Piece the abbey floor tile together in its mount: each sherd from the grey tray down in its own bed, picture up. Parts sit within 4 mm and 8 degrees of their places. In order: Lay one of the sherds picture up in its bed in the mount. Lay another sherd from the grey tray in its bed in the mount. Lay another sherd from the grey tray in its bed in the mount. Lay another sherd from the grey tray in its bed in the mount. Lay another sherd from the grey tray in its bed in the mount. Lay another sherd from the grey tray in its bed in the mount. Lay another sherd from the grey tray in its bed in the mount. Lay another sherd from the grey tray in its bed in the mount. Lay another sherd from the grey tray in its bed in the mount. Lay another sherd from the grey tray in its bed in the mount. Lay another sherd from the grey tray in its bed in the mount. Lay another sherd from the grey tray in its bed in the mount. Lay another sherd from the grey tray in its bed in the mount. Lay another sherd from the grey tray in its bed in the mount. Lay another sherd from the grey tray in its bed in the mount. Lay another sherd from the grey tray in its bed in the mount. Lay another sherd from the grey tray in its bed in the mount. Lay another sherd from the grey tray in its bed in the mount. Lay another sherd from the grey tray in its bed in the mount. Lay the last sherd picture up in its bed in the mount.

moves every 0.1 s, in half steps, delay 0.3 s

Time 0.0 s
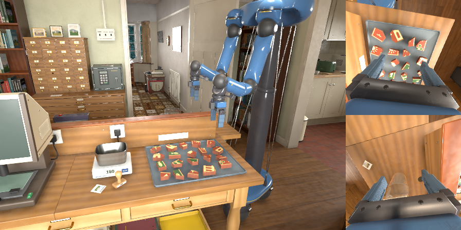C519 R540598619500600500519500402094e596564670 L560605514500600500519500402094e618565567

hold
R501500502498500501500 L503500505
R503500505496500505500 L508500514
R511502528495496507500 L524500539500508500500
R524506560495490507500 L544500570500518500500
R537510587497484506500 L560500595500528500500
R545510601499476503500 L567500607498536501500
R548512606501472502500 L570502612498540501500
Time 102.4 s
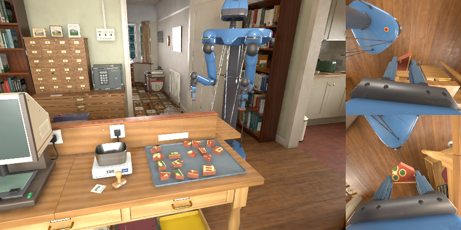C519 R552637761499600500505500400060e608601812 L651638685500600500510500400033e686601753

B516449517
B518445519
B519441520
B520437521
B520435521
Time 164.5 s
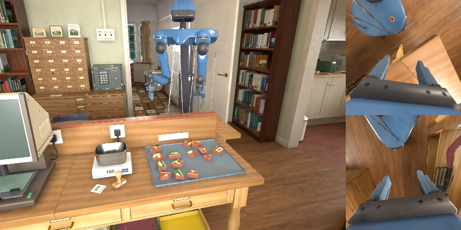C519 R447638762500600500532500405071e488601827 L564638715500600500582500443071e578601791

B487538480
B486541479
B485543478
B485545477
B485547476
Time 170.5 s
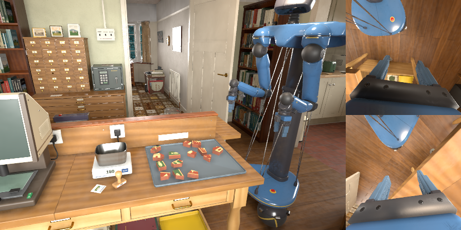C519 R625638666500600500453500412071e700601683 L671638550500600500515500401071e736601592

B507512493
B512521488
B517531483
B521538479
B524544475
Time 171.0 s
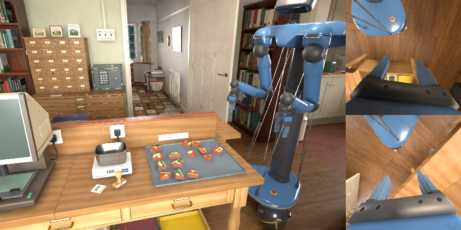C519 R626638665500600500452500413071e701601678 L670637547500600499513499401071e735601587

B527549471
B530552469
B532555467
B534558466
B534559465
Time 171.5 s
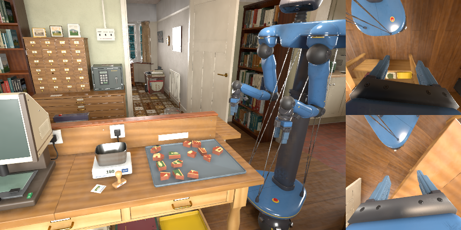C519 R625638647500600500444500417071e701601654 L659638526500600500505500400071e728601560

B534558465
B533557466
B531554468
B528550470
B526545473
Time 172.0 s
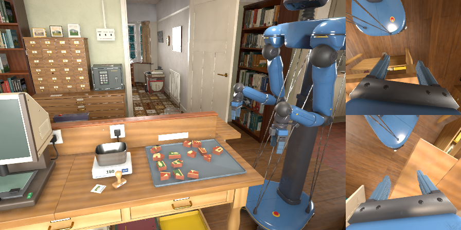C519 R621638622500600500434500425071e697601620 L639638498500600500491500400071e711601523

B522539477
B518532481
B514525485
B509517490
B504508495
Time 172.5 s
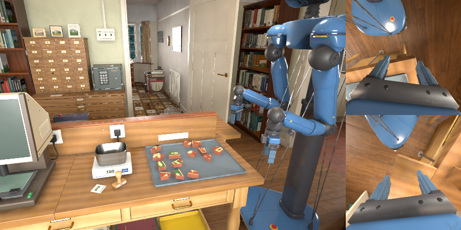C519 R615638601500600500426500433071e691601591 L619638476500600500481500402071e694601493

hold
hold
hold
hold
hold
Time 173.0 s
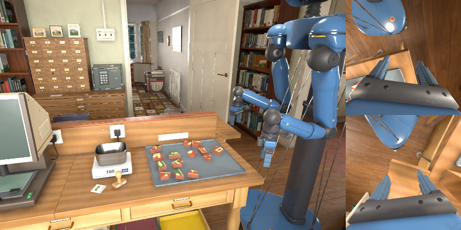C519 R613638595500600500424500435071e688601583 L613638470500600500477500403071e688601485

hold
hold
hold
L498498501500500500476
L491500500499500503500
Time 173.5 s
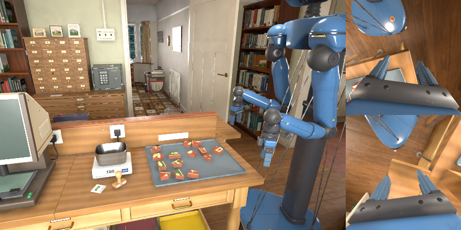C519 R613638596500600500424500435071e688601583 L613638471500600500477500403071e688601485

L477500499500500504500
L448500497500500504500
L417502496500502504500
L398502498499502503500
L387500499498502501500
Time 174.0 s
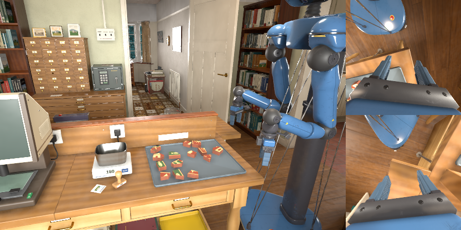C519 R613638596500600500424500435071e688601583 L610638471498600500477499403056e687602485

L383500497
L383500497500502500500
L386500497502504499500
L388500496501504497500
L388500496501502497500
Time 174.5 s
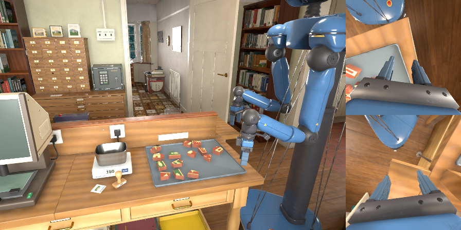C519 R613638596500600500424500435071e688601583 L583638470497600499476498403047e660606480

L386500497501502497500
L386502497
L389504498500502500500
L400510497
L413516496
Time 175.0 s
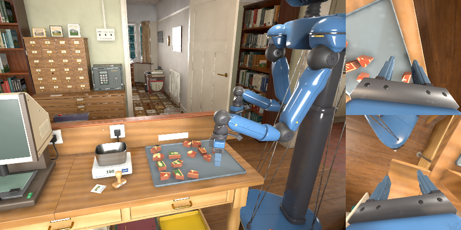C519 R613638596500600500424500435071e688601583 L552639469500600500474500404047e629600477

L443520497
L472518500499502503500
L491514500
L497506499
hold
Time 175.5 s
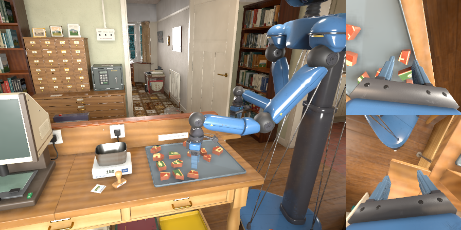C519 R613638596500600500424500435071e688601583 L527642469501600500473500404047e606587475

hold
hold
hold
hold
L500516500
L500532500
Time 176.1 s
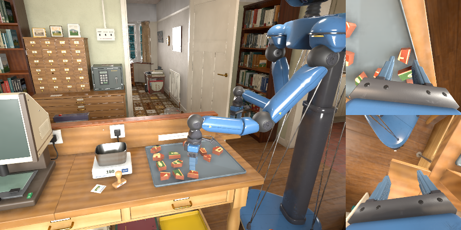C519 R613638596500600500424500435071e688601583 L525644469500600500472500404047e605587475

L499538498
L497536499
L500528500
L500518500
L502510499
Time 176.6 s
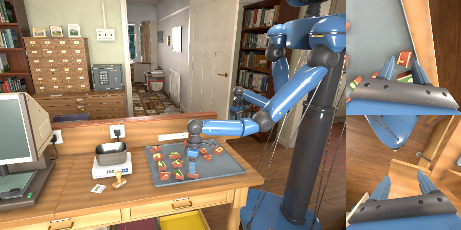C519 R613638596500600500424500435071e688601583 L525652468500600500472500404047e605586475

L500502500
hold
hold
L500498500500498500460
L500500500500498500460
L500500500500500500460
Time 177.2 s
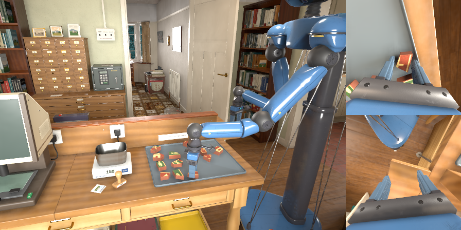C519 R613638596500600500424500435071e688601583 L525654468500600500472500404047e604586475

L500498500500500500460
L500498500500500500490
L500500500500500500490
L502494499500500500490
L503484501
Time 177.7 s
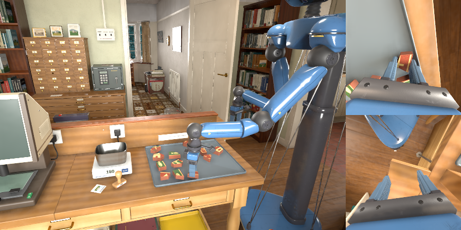C519 R613638596500600500424500435071e688601583 L525654468500600500473500404034e604586475

L503464501
L507440501
L531432501500492500500
L568446503500478500500
L600470503502466499500
L617486503501454497500
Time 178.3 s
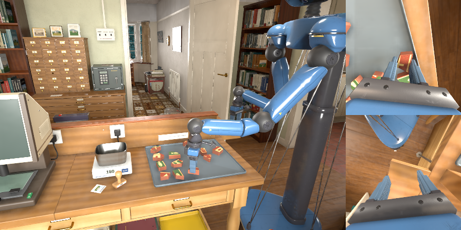C519 R613638596500600500424500435071e688601583 L526646469500600500473500404034e606587475

L624496504500448500500
L624498504499448503500
L622500505500448504500
L622500505502446503500
L622500505504446503500
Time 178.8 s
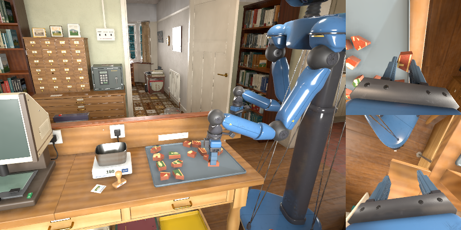C519 R613638596500600500424500435071e688601583 L555638469498600500511500401034e636602477

L622500505503448501500
L621500503502448499500
L621498503501450497500
L610498505503460496500
L594498505502474495500
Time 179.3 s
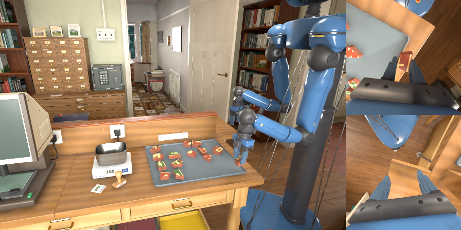C519 R613638596500600500424500435071e688601583 L588638471495600500557502418034e669605481

L568500503502486495500
L538500502502496495500
L514500501500500496500
hold
L500500500
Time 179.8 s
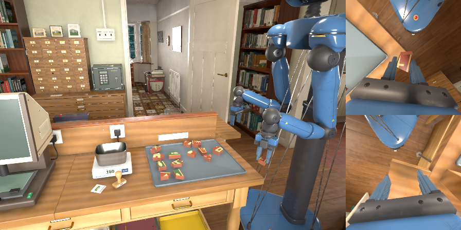C519 R613638596500600500424500435071e688601583 L612637471498600500577502436034e689601485

hold
hold
B502503500
L500500500 B507510500
B512517500
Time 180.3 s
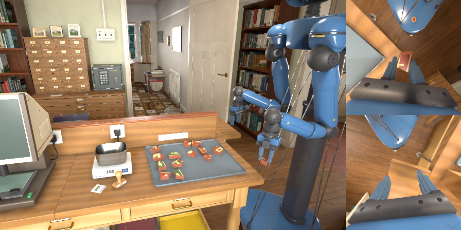C519 R613638596500600500424500435071e688601583 L614637471500600500577500436034e690601485

B511516500
hold
hold
hold
hold
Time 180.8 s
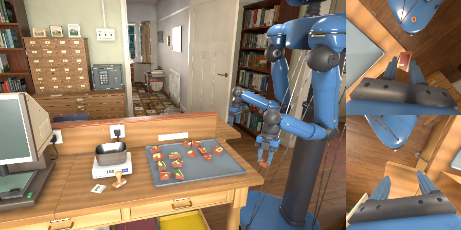C519 R608638589500600500424500435071e684601577 L609638465500600500577500436034e685601479

hold
hold
hold
hold
hold
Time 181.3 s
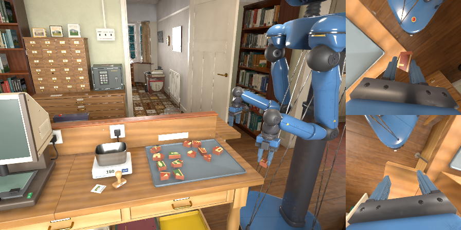C519 R610638591500600500424500435071e685601577 L611637467499600499577500436034e686601479

hold
R496498497500500504460
R487492485500500509460
R468480459501502511460
R448470435503504514500
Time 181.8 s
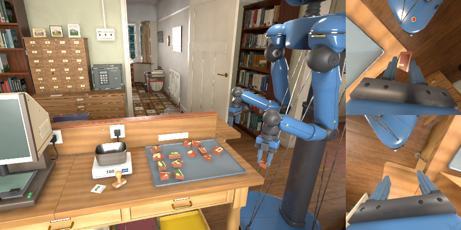C519 R609638590500600500424500435071e684601577 L610637466500600500577500436034e686601479

R429464423504504519500
R417460418504506523460
R408462421506510522467
R401464425506510519500
R394466433507510517500
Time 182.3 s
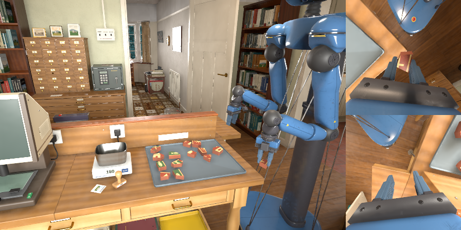C519 R598632578488599503423493437044e679603585 L610637466500600500577500436034e686601479

R391472444510510513500
R386480456512510509500
R382488465513510507500
R382498477514510501500
R382510486518508495500
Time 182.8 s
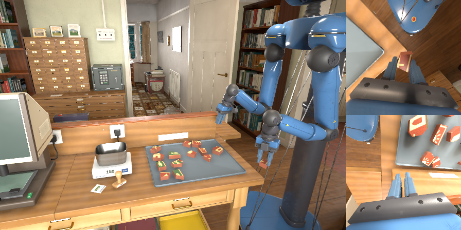C519 R570623559473595513419484443011e650606579 L610637466500600500577500436034e686601479

R386524493517508490500
R392536496518508488500
R410552500515506494500
R429564501507502501500
R460562502
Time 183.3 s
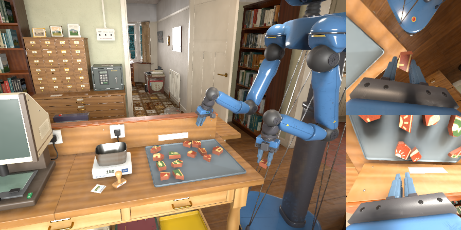C519 R538624553476593529414494449011e620597566 L610637466500600500577500436034e686601479

R485550502501500502500
R499534503
R501516502
hold
hold
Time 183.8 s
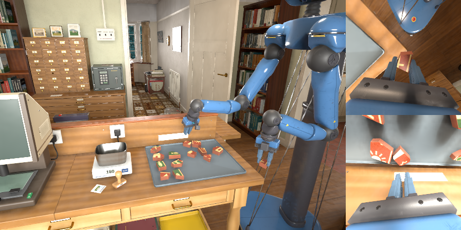C519 R522638552480591537412501452011e607589561 L610637466500600500577500436034e686601479

hold
hold
hold
R501512497
R503524496
R501532497
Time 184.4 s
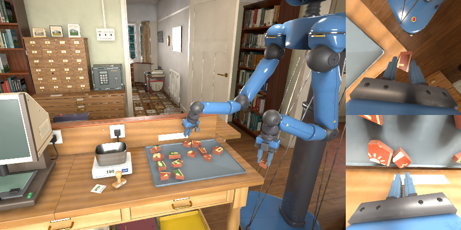C519 R522641552480591537412500452011e608589561 L610637466500600500577500436034e686601479

R501534497
R499530498
R499522498
R500514500
R502508499
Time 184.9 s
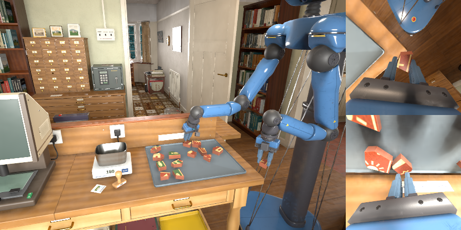C519 R522648552480591537412501452011e607589561 L610637466500600500577500436034e686601479

R500504496
R500504491
R497504483
R498502476
R497502470
